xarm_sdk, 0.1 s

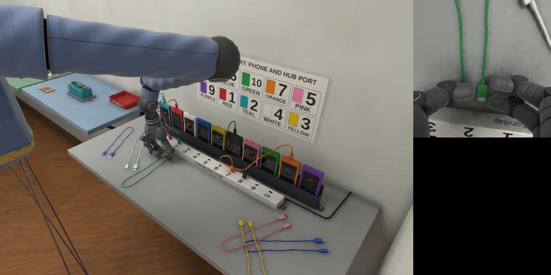R 644 -30 864, 13 -5 -99, -14 99 -7, 18, tips 0 -21 159, 15 20 160, -15 20 160. Base. Camera 39 -950 1661, 58 61 -54, 73 -69 1
arm.set_servo_cartesian([644.4, -29.8, 863.7, -176.1, 6.8, -171.6])
arm.set_gripper_position(102)
arm.move_thumb(0.0, -21.1, 159.0)
arm.move_index(15.2, 19.6, 160.0)
arm.move_middle(-15.2, 20.0, 159.8)
base.move(0.0, 0.0, 0.0)

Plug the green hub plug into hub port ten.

arm.set_servo_cartesian([643.6, -29.3, 861.5, -176.3, 6.6, -171.6])
arm.set_gripper_position(104)
arm.move_index(15.2, 20.0, 159.9)
arm.move_middle(-15.2, 20.1, 159.8)
base.move(0.0, -0.1, 0.0)
